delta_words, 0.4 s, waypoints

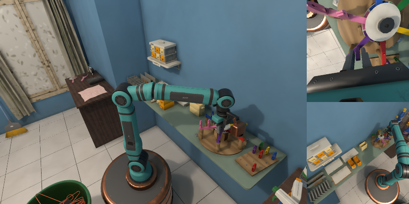R 315 727 740, 0 100 0, 89 0 45, 19. Base. Camera 1718, -6 55 84, 99 11 0

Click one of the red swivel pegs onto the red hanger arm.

R right 2 up 54 near 5 tipaway 0 B500500500
